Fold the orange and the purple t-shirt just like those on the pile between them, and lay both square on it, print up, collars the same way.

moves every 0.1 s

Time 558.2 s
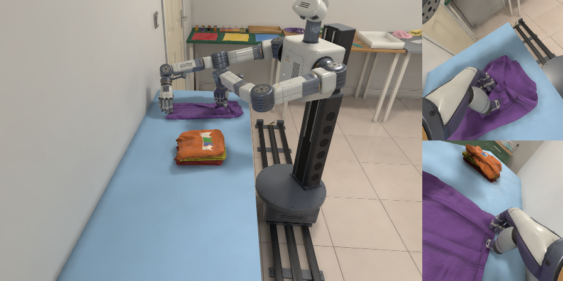C534 R443700629507599487502487401025t515527624i521566625m504567625r488567621l472569609e512645681 L519694632511598485507484402031t515476624i521430625m504430625r487429622l472427609e554642547

R500500509502500500500i500503500 L495490490515500501500t500507500i500493500m500493500r500493500l500493500
R500500510502500500500t500497500i500503500m500502500r500503500l500503500 L494493492516500501500
R499498510503500500500 L491500492516500501500t500507500i500493500m500493500r500493500l500494500
R499496510503500500500m500502500 L489505492515500501500
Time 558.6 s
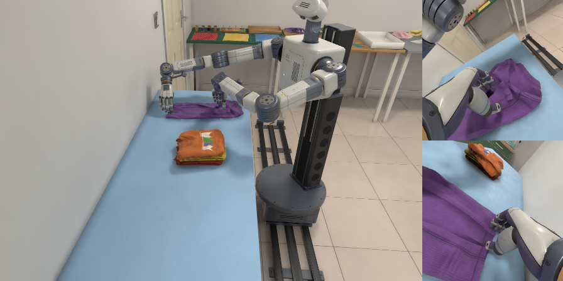C534 R443700633507599491502490400030t515524624i521570625m504569625r488570621l472572609e512645683 L516692630509599508507507401046t515483624i521422625m504422625r487422622l472420609e559650538

R499493508503500500500 L490506492514500501500t500507500i500494500m500494500r500494500l500494500
R499489507t500499500i500501500r500501500l500501500 L493505494514500501500i500496500m500496500r500495500l500495500
R500483507502500500500 L496505496513500501500t500505500i500495500m500495500r500495500l500495500
R500479508502500500500 L497506497511500501500t500505500i500495500m500495500r500496500l500496500
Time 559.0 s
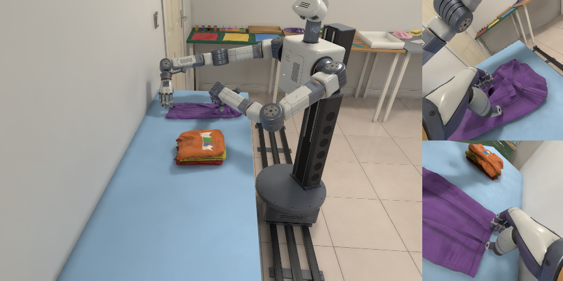C534 R442695637507600494502494400032t515523624i521571625m504571625r488571621l472573609e512643686 L513694628508596527507526404058t515490624i521416625m504416625r487416622l472413609e564659534

R501483506502503500500 L498506498508500501500r500497500
R501489504501507499500e504494520 L498507499507500500500
R503494503501510499500 L499507500504500500500
R503493504500512499500 L500506500
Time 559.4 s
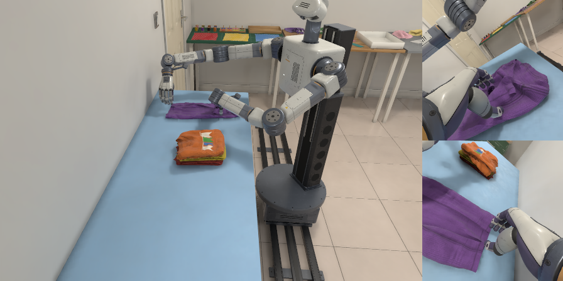C534 R443690638507600495491496400033t515523624i521571625m504571625r488571621l472573609e513640694 L512697628508594534507534406064t515493624i521414625m504414625r487413622l472411609e567665534

R504493504500513500500 L500504500e500499499
R504493505500514500500 L500504500e500498499
R504494504500514499500
R503495505500514499500
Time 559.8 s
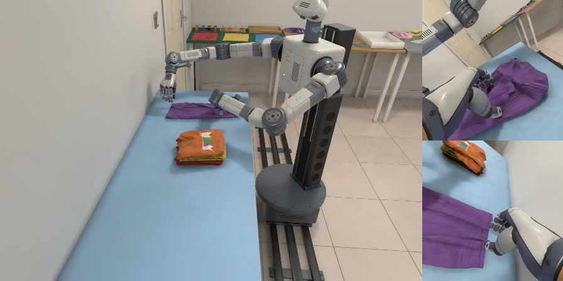C534 R445687640507600494472496404033t515523624i521571625m504571625r488571621l472573609e516640704 L512698628507594534507534406064t515493624i521414625m504414625r487413622l472411609e567665534

R502496505500514499500
R502496505500515499500
R503497505501515499500
R503497506501515499500
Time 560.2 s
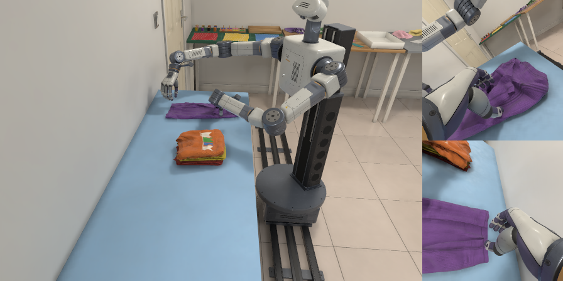C534 R446686642507600493452498412033t515523624i521571625m504571625r488571621l472573609e519638712 L513698628508594534507534406064t515493624i521414625m504414625r487413622l472411609e567665534

R503497506500515499500
R503497506500515499500
R503498507501516499500
R502498507501515499500
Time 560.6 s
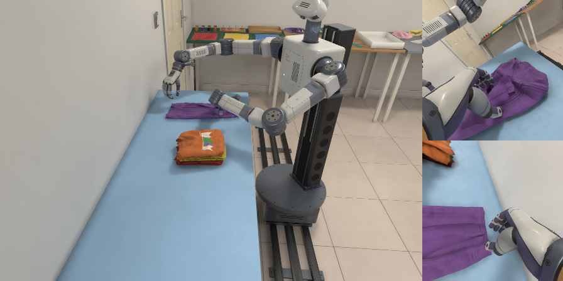C534 R447685645506600493434499425033t515523624i521571625m504571625r488571621l472573609e522637717 L512698628508594534507534406064t515493624i521414625m504414625r487413622l472411609e567665534

R502500506500513499500
R501501504500509499500
R500500502500505499500
hold
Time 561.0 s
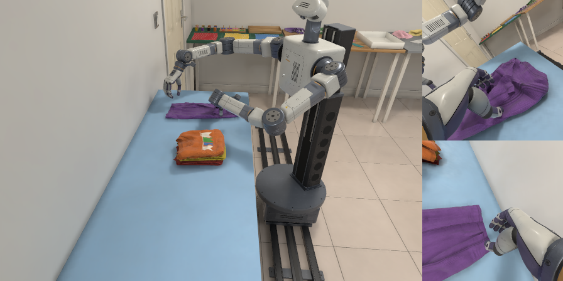C534 R447685646507599492426500433033t515523624i521571625m504571625r488571621l472573609e524636720 L513698628508594534507534406064t515493624i521414625m504414625r487413622l472411609e567665534

R500500500
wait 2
L500500503t501501501
L500500506
L499500509
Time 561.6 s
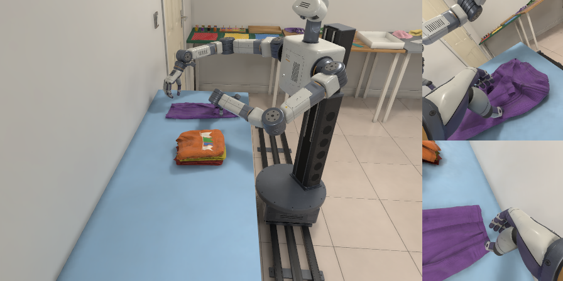C534 R447685646507599492426500433033t515523624i521571625m504571625r488571621l472573609e524636720 L513698629508594534507534406065t515494625i521414625m504414625r487413622l472411609e567665535

L499501512
L499501513t500499500
L498500514
L497499513t500498499
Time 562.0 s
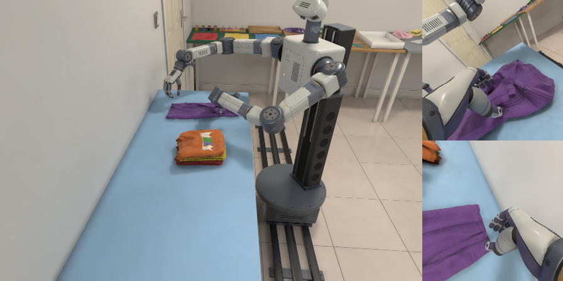C534 R447685646507599492426500433033t515523624i521571625m504571625r488571621l472573609e524636720 L512697634508594534507533406065t516494625i521414625m504414625r487413622l472411609e565664538

L497499513
L497498512t499499499
L497496512500500500500
L497496509499500500500
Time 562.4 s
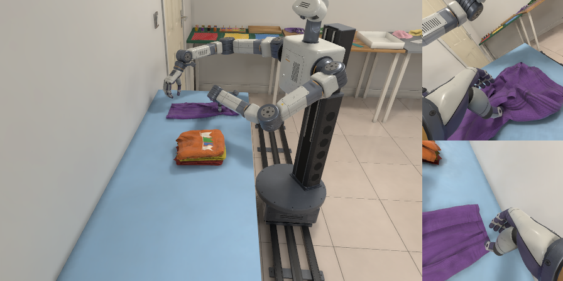C534 R447685646507599492426500433033t515523624i521571625m504571625r488571621l472573609e524636720 L511697639508594534507533406064t515492624i521414625m504414625r487413622l472411609e563664543

L498497506
L499498503
hold
hold
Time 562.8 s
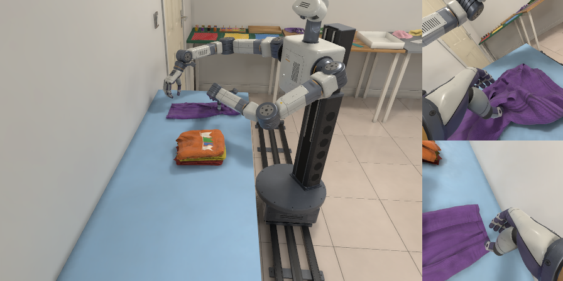C534 R447685646507599492426500433033t515523624i521571625m504571625r488571621l472573609e524636720 L510696641508594533507533406064t515493624i521414625m504414625r487413622l472411609e562663544

hold
L500499501
L501497502499500500500
L501494505
L501493507498500500500i500501500m500501500
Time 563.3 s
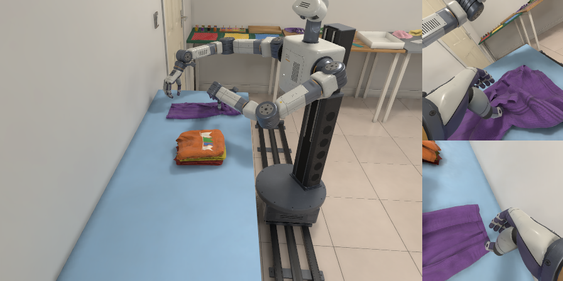C534 R447685646507599492426500433033t515523624i521571625m504571625r488571621l472573609e524636720 L510694642508594532507532405064t515492624i521414625m504414625r487413622l472411609e562662545

L502493510497500500500
L502493512496500500500t500497500r500504500l500503500e491486506
Re500496500 L502494514495500499500t500499500i500501500m500501500r500501500l500499499e489481508
L501495515495500499500t500498500m500500501r500504500l500503499e488476509
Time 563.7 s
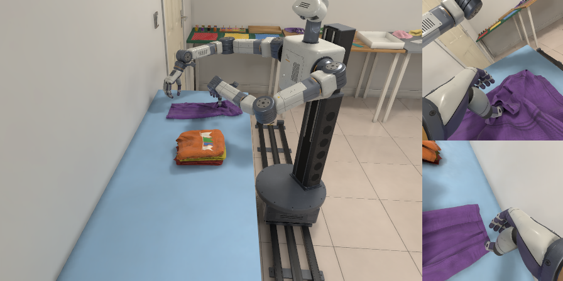C534 R447685646507599492426500433033t515523624i521571625m504571625r488571621l472573609e524635720 L511692646508596527507526404061t515491624i521415625m504414625r487416622l472413609e558657547

L501497518494500499500t500494500i500503500m500501500r500505500l500505500e488474513
L500500517494500500500t500499500i500501500m500501500r500501500l500502500e489477515
L500500512496500500500i500501500m500502500r500498500l500498500e493485511
Le498494503
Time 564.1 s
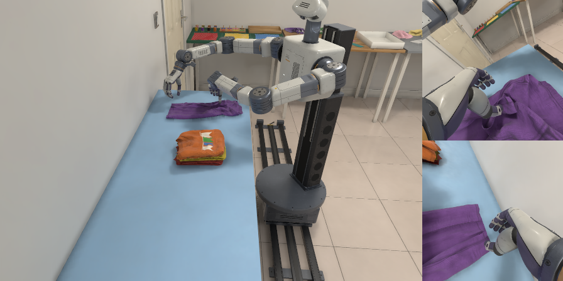C534 R447685647507599492426500433033t515523624i521571625m504571625r488571621l472573609e524635720 L511691652509598519507519402058t515489624i521416625m504416625r487417622l472414609e554648553

hold
hold
hold
hold
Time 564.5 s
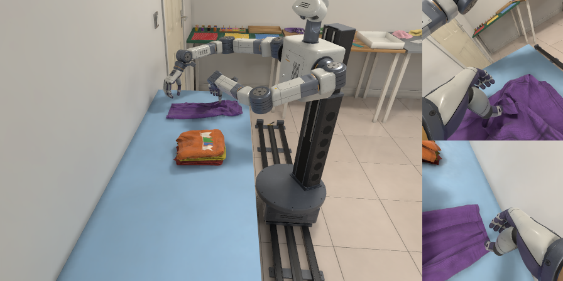C534 R447685646507599492426500433033t515523624i521571625m504571625r488571621l472573609e524635720 L511691652509598520507519402058t515490624i521416625m504416625r487416622l472414609e554648553

hold
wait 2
L500496500498500500500t500499501r500503500l500503500
L500491500497500500500t500494500i500503500m500502500r500506500l500506500
L500488499495500500500t500496500i500505500m500505500r500504500l500504500
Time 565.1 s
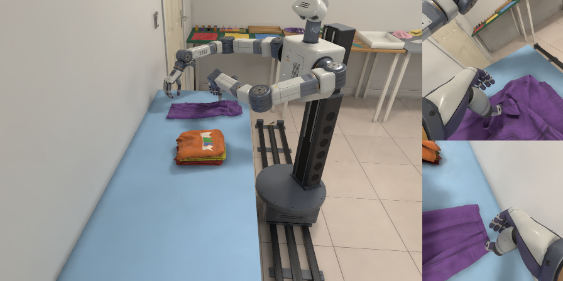C534 R447685646507599492426500433033t515523624i521571625m504571625r488571621l472573609e524635720 L511689652509598517507516402054t515487624i521418625m504418626r487420622l472418609e553646553

L500488497493500499500t500496500i500502500m500502500r500504500l500504500
L500490494492500499500t500496500i500504500m500504500r500503500l500503500
L500492490492500499500t500497500i500502500m500501500r500504500l500504500
L502494484492501499500t500493499i500505499m500503499r500504500l500503500
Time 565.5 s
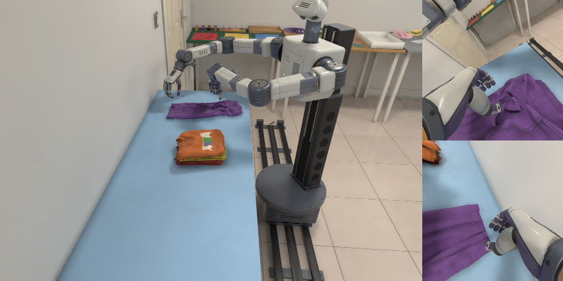C534 R447685647507599492426500433033t515523624i521571625m504571625r488571621l472573609e524635720 L512685648510599506507505400046t515483624i521422625m504421625r487424622l472422609e552639554

L503495480491501499500t500496500i500505500m500505500r500505500l500506500
L504497478491501500500t500497500m500505500r500505500e500485490
L504500477492501500500t500498500i500504500m500505500r500505500l500505500e501487488
L504504476493502500500t500497500i500504500m500505500e502490487
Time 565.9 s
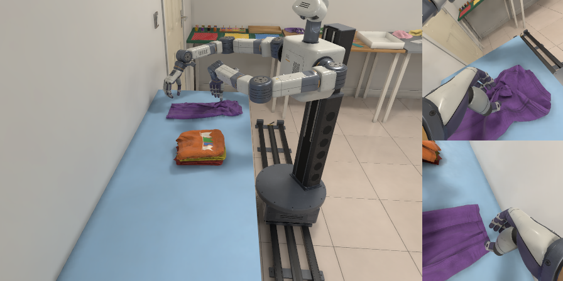C534 R447685646507599492426500433033t515523624i521571625m504571625r488571621l472573609e524635720 L513684640510599495506495400037t515479624i521427625m504427625r487430622l472428609e552634550

L504506476493502500500i500504500m500505500r500504500l500504500
L503509477493501501500t500497500i500504500m500505500
L503511480494501501500t500497500i500504500m500505500r500503500l500503500
L502514483495500500500t500497500i500504500
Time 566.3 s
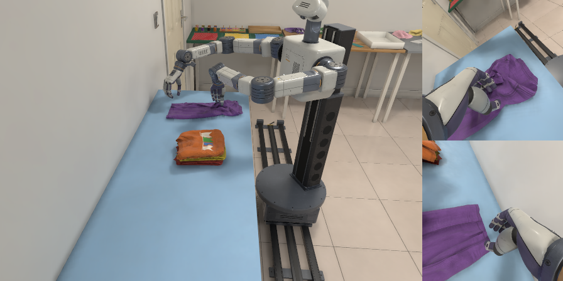C534 R447685646507599492426500433033t515523624i521571625m504571625r488571621l472573609e524635720 L514688629509598485504485401026t515475624i521433625m504434625r487434622l472432609e553632545

L501516486496500499500t500497500i500503500m500503500
L501518491497500500500t500499500i500500501m499500500
L500518494498500500500t500496500i500502500m500502500
L500516498t500498500i500501500m500501500
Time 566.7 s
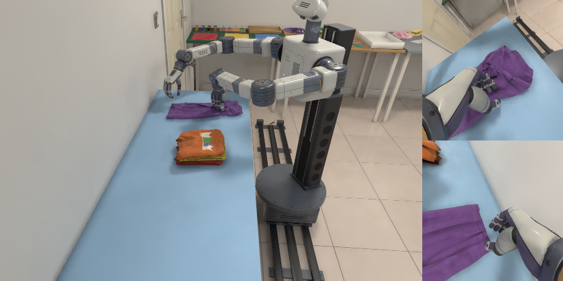C534 R447685646507599492426500433033t515523624i521571625m504571625r488571621l472573609e524635720 L515696625509598481504481402021t515471624i521435626m504436625r487435622l472433609e554635544

L500513499t500496499i500504499m500502499
L500509500t499500500i500501500m500499500
L500507500i500499500m500499500
L500505500t500501501
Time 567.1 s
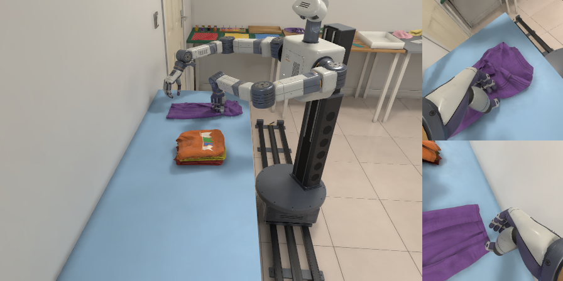C534 R447685646507599492426500433033t515523624i521571625m504571625r488571621l472573609e524635720 L515699625509598481504481402020t515471624i521436625m504436625r487435622l472433609e554637544

L500504500i500499500
hold
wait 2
L500501500
L500502500
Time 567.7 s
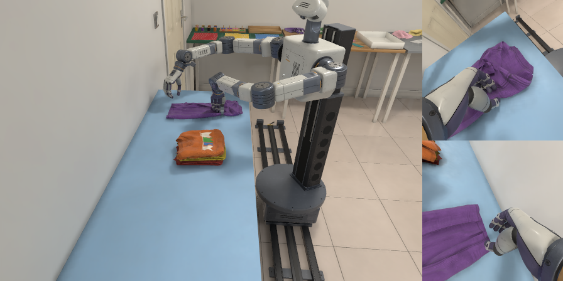C534 R447685646507599492426500433033t515523624i521571625m504571625r488571621l472573609e524635720 L515700625509598481504481402020t515471625i521436625m504436625r487435622l472433609e554638544

L500502498m500499501
L501501496
L501501493
L501501491e502496492
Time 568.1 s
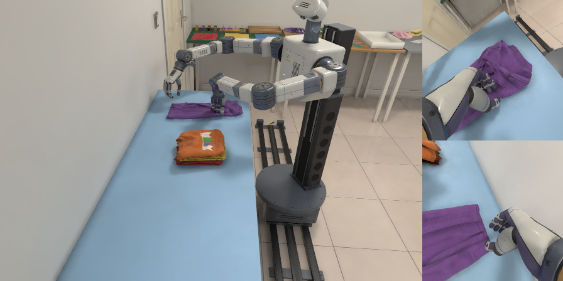C534 R447685646507599492426500433033t515523624i521571625m504571625r488571621l472573609e524635720 L515700624509598482504481402020t515471625i521436625m504436625r487435622l472433609e554638543

L502501490
L502501489
L501501489
L501501489
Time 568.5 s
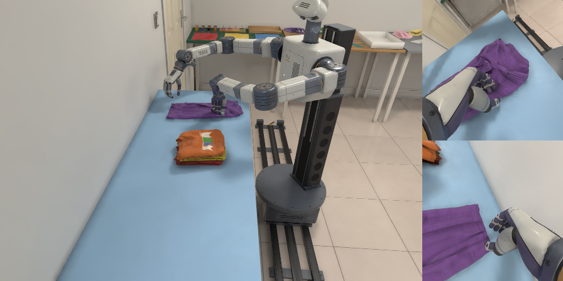C534 R447685646507599492426500433033t515523624i521571625m504571625r488571621l472573609e524635720 L515700620509598482504481402020t515471625i521436625m504436625r487435622l472433609e555637539

L502501490
L501501490
L501501493
L501501495
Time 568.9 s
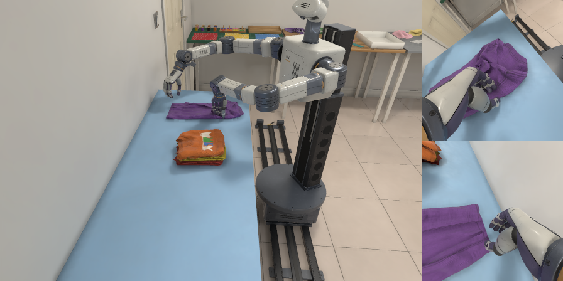C534 R447685646507599492426500433033t515523624i521571625m504571625r488571621l472573609e524635720 L516700616509598482504481402020t515471625i521436625m504436625r487435622l472433609e557637536

L500501497
L500501498i500500501
hold
hold
hold
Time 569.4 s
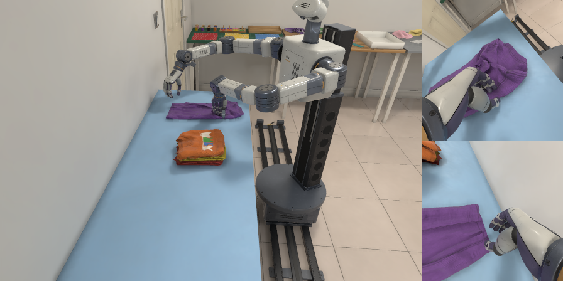C534 R447685646507599492426500433033t515523624i521571625m504571625r488571621l472573609e524635720 L516700616509598482504481402020t515471625i521436626m504436625r487435622l472433609e557637536

hold
L500497499i500500499
L500493499
L500489500
L500487502501500500500t500503500i500497500m500497500r500497500l500498500
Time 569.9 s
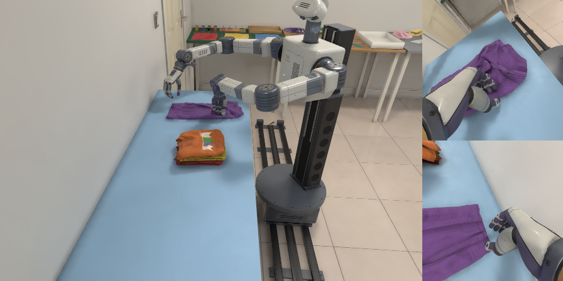C534 R447685646507599492426500433033t515523624i521571625m504571625r488571621l472573609e524635720 L516699616509598481504481402020t515471625i521436625m504435626r487435622l472433609e557636535

L499486505504500500500
L498487509507499500500t500505499i500495500m500495499r500495500l500495500
L497489513509499501500t500504500i500496500r500496500
L497490516511499501500t500505500i500495500m500496500r500496500l500495500
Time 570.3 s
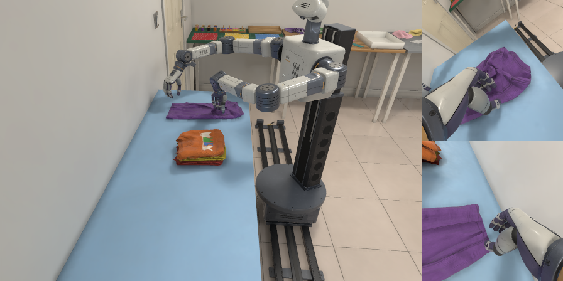C534 R447685646507599492426500433033t515523624i521571625m504571625r488571621l472573609e524635720 L515693619509599490505489401030t515475624i521431625m504430625r487430622l472428609e557637535

L496492517511499500500t500505500i500496500m500496500r500496500l500496500e501507501
L496494517510499500500t500505500i500495500m500495500r500495500l500495500
L496496517509499500500
L497497515508499500500t500503500i500497500m500497500r500497500l501497500
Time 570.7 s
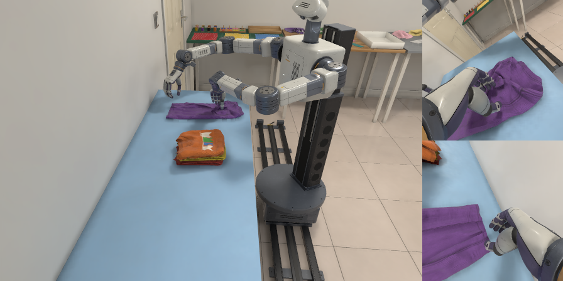C534 R447685646507599492426500433033t515523624i521571625m504571625r488571621l472573609e524635720 L514690627509600504507504400041t515481624i521425625m504425625r487424622l472423609e557640536

L497498512506499500500
L498500508504499500500l500499500
L499500504
hold
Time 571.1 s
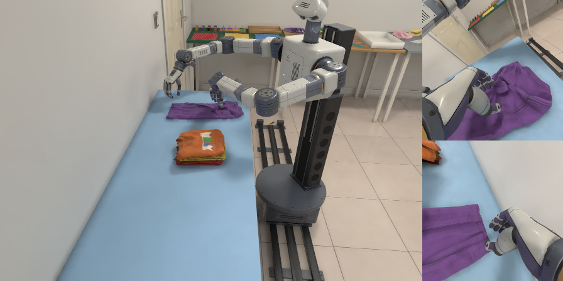C534 R447685646507599492426500433033t515523624i521571625m504571625r488571621l472573609e524635720 L513689631509599511508510401044t515482624i521424625m504424625r487423622l472421609e557643537

hold
L503503502502500500500t500502500i500498500m500499500r500499500l500498500
L506506504504500500500t500504500i500496500m500496500r500496500l500496500
L507509506506500500500
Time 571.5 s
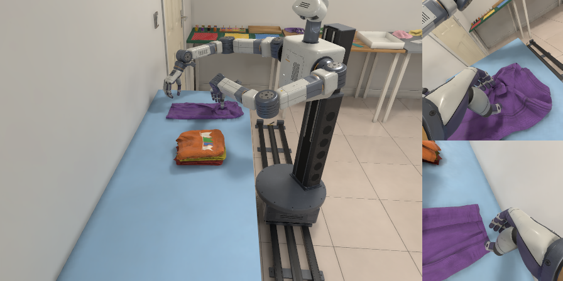C534 R447685646507599492426500433033t515523624i521571625m504571625r488571621l472573609e524635720 L514691632509599514508514401049t515485624i521421625m504421625r487421622l472418609e558644537

L507509507507500500500t500504500i500496500m500496500r500496500l500496500
L508509508507500501500
L507508509506500501500t500504500i500497500m500497500r500497500l500497500
L505507510506500501500
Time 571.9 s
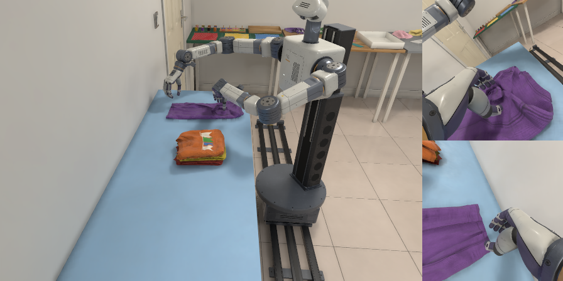C534 R447685646507599492426500433033t515523624i521571625m504571625r488571621l472573609e524635720 L517694635508597522508522403055t515488624i521418625m504418625r487417622l472415609e560651535

L504505511505500500500i500498500m500498500r500498500
L503502511503500500500
L502501511502500500500
L501500510
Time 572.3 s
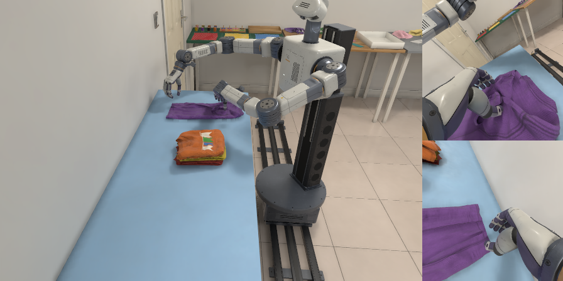C534 R447685646507599492426500433033t515523624i521571625m504571625r488571621l472573609e524635720 L518695640508596527507527404059t515490624i521416625m504416625r487416622l472414609e561654537

L500499510
L500498509e496495506
L500496509
L501495508
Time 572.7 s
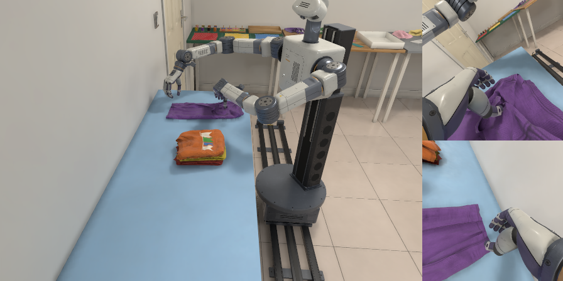C534 R447685646507599492426500433033t515523624i521571625m504571625r488571621l472573609e524635720 L519694645508596528508527404059t515490624i521416625m504416625r487416622l472414609e559653540

L501494508499500500500
L501494509
L500493510498500500500
L500494510498500500500
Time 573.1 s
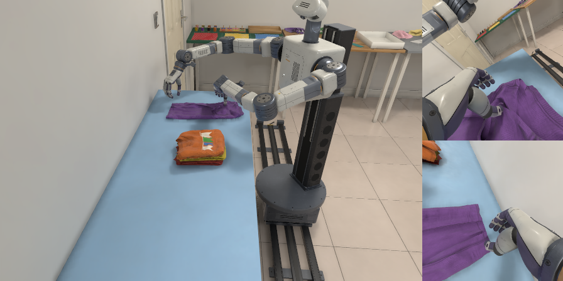C534 R447685646507599492426500433033t515523624i521571625m504571625r488571621l472573609e524635720 L519691648508596526508525404059t515490624i521416625m504416625r487416622l472414609e558651543

L500495509497500500500i500501500
L500497508
L500498506498500500500
Lt500499500
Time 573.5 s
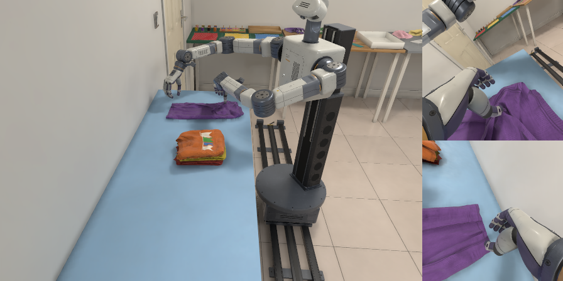C534 R447685646507599492426500433033t515523624i521571625m504571625r488571621l472573609e524635720 L519690651508597523507522403059t515490624i521417625m504416625r487416622l472414609e556648546

hold
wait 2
L499502504499500500500m500501500r500501500l500501500
L499504509498500499500m501500500r500503500l500503500
L499505512496500499500t501495500i500503500m500501500
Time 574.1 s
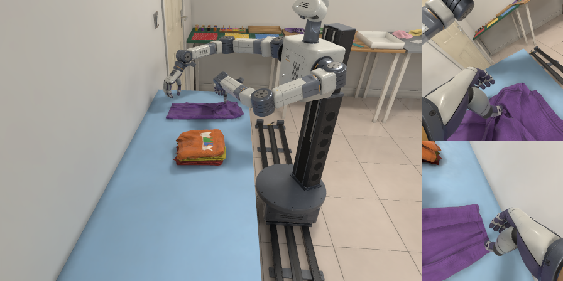C534 R447685646507599492426500433033t515523624i521571625m504571625r488571621l472573609e524635720 L519691653509597521508521402058t515490624i521417625m504416625r487417622l472415609e555648548

L499505513495500500500t500496500i500504500m500504500r500504500l500503500
L498505513495500500500t500496500i500502500m500501500
L498503513495500500500t500497500i500504500m500504500r500504500l500503500
L497501510495500500500i500502500m500501500
